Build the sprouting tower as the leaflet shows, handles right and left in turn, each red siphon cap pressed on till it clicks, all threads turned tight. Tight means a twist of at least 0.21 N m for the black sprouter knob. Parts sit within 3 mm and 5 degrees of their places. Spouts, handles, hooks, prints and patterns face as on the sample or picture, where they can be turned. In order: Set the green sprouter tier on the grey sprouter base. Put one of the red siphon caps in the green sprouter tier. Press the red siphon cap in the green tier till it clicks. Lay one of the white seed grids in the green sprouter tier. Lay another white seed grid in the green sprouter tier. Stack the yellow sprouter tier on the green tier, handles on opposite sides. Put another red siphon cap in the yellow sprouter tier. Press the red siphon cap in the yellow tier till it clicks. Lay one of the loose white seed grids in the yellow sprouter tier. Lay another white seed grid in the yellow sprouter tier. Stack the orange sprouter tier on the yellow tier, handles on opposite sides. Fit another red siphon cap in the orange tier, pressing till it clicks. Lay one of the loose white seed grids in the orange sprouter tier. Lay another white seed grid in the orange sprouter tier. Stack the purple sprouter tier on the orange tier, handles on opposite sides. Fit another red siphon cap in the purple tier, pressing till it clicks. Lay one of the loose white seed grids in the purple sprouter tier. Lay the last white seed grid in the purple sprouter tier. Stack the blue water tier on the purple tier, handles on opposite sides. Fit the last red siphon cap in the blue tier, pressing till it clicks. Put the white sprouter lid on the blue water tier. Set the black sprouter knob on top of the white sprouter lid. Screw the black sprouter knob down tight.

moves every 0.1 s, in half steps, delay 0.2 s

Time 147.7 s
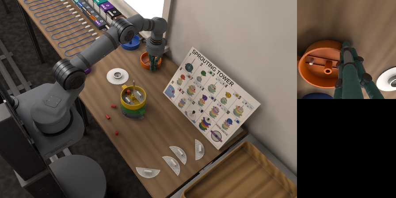C552 R528766507500600500516500401008e486672470

hold
hold
hold
R500492500
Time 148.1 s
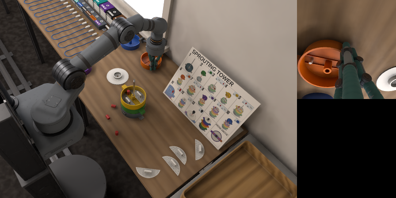C552 R528766507500600500516500401007e486672470

R500480500e494494498
R500466500
R498454498
R494442490502506500500
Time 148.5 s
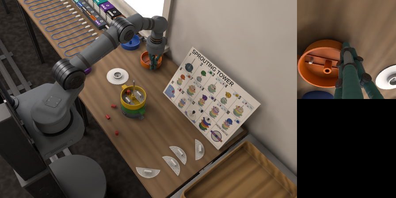C552 R528763507500600500516500401007e486671470

R488428478506516498500
R476418460506528498500
R470418446504538498500
R460424434500542500500
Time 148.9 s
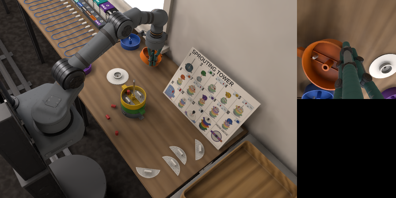C552 R525751503499600499508499400008e484663468

R458430432500544500500
R456430430500546502500
R456430430498546502500
R458430430498546502500
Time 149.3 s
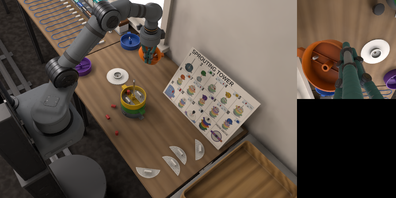C552 R518734490501600501477502403007e472646458

R458432430498546502500
R456434428498546504500
R456436426498548504500
R454442424498550502500
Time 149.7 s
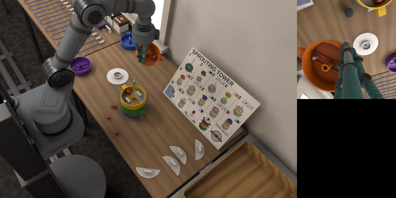C552 R509719475501600501446502416007e459633446

R452450420498552502500
R448464416498554502500
R448478412498556502500
R448494412498558502500
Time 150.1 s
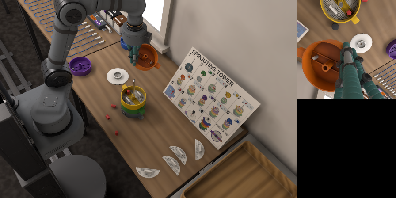C552 R499707459501600501419502442007e446625436

R450504418498554504500
R460508436498542504500
R468510444494534506500
R480512452
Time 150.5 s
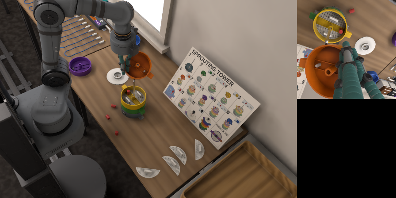C552 R489705444503600504403503476012e431621428

hold
R494514464486514510500
hold
hold
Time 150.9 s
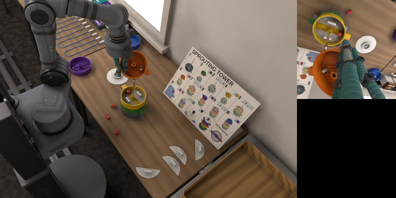C552 R486705441504600506402506481016e425621426

R496510472
R496506480
R498500490488514510500
R498496500
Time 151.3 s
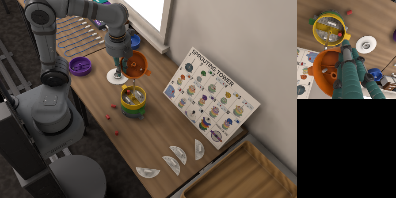C552 R486705442504600505402505482016e425621426

R496492510
R494486522
R496480528
R496476536
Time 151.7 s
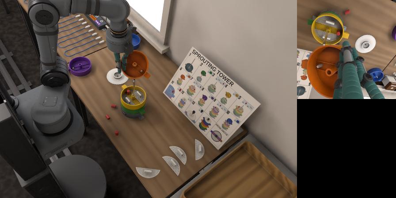C552 R486702444502600502401502485009e428621427

R496476536
R496478530
R496484520
R498490512
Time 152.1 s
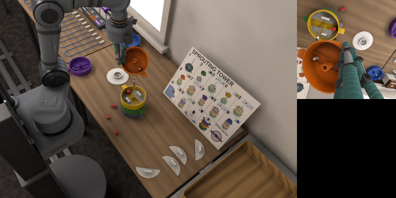C552 R485697452500600500401500488008e430621429

R500496506
R500498502
hold
hold
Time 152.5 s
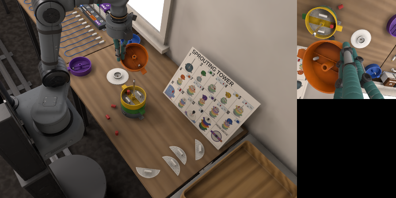C552 R485695454500600500401500488008e430622430

R500502496496500498500
R502504490490500498500
R502506484482500498500
R502510476476500498500
R502516470470500498500
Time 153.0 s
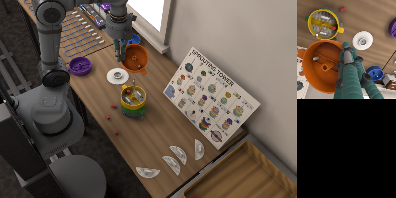C552 R485696452501600495401500488008e431622430

R502520466464500498500e512512530
R502522464462500496500
R502524464464500496500
R504524468468498496500
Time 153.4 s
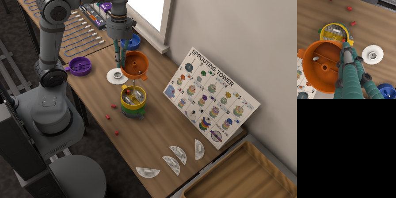C552 R485699446502596471401498488008e433623435

R504522474472498498500
R502516480480500498500
R498510488488500498500
R498506494494500498500
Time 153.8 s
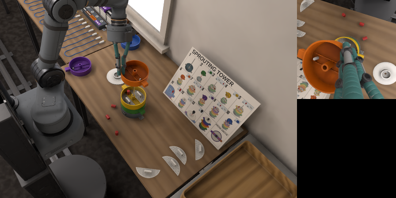C552 R486704439504587450401497488008e436626441

R500502498
hold
hold
R500506500
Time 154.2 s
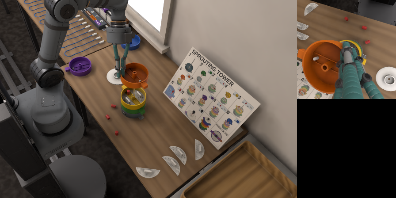C552 R486706438505585447401498488008e437627443

R500514500
R500516500
R500516500500500500500
R500516500
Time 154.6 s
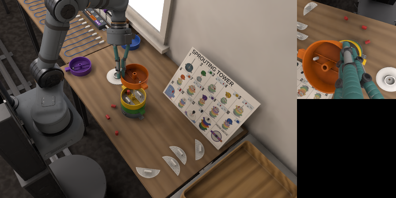C552 R486708438505585447401498488008e437627443

R500516500
R500516500
R500514500
R500508500
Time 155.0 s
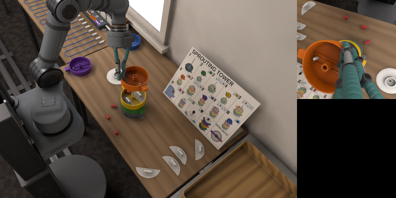C552 R486711438504585447401497488008e438628444

hold
hold
hold
R500522500
R500548500
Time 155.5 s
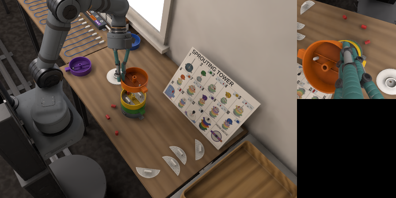C552 R486713438504585447401498488008e438628444

R500568500
R500576500
R500574502
R500560500
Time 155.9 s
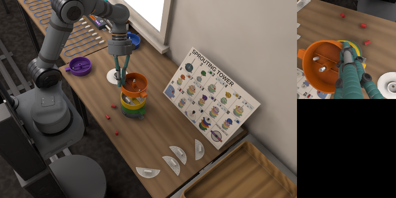C552 R486724438504584446401497488008e441631446

R500544500
R500530500
R500516500
R500510500500500500500
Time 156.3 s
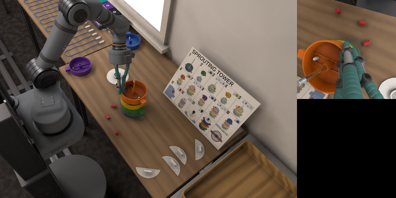C552 R486736438504585447401497488008e445636450

hold
hold
R500500500500500500514
hold
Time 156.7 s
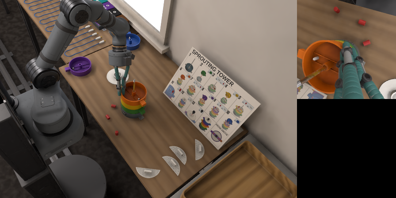C552 R486738438504585447401497488008e446637451

hold
hold
hold
R500492500
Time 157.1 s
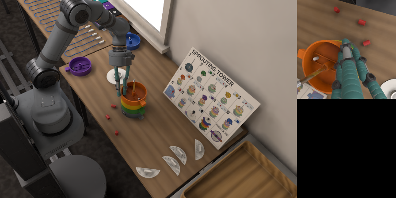C552 R486738438504585447401497488022e446637451

R500484500
R500472500
R500462500
R500452500
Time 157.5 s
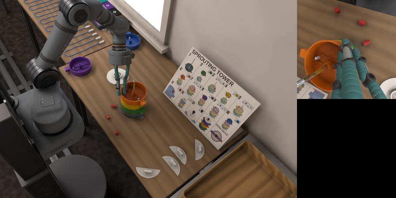C552 R486736438504585447401497488022e445636450

R498450498500496502500
R494460494506480514500
R490476488514464526500
R486496482518450532500
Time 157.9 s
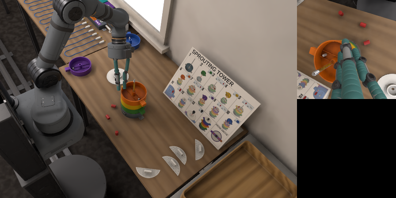C552 R485726438505585448401496485022e442632447

R484512480520444534500
R484522480522440532500
R484526482524440530500
R484528482524438526500
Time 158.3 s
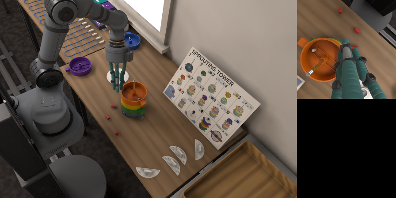C552 R482726434501592462417479448022e438627439

R484530482524436522500
R484532482524436520500e496498476
R484536482526436518500e504502478
R482540482526434516500
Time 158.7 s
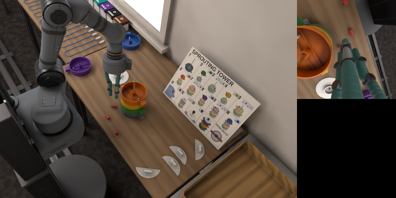C552 R479732430497598479454480414022e436624432

R484544480526434512500
R484550480528434508500
R484556482528434506500
R484562482528434504500e550526464
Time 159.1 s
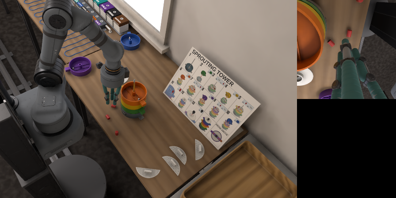C552 R475741426493600496501496400022e439624427

R484566482528438500500
R486558484524450498500
R490542490516464498500
R496524496508480498500
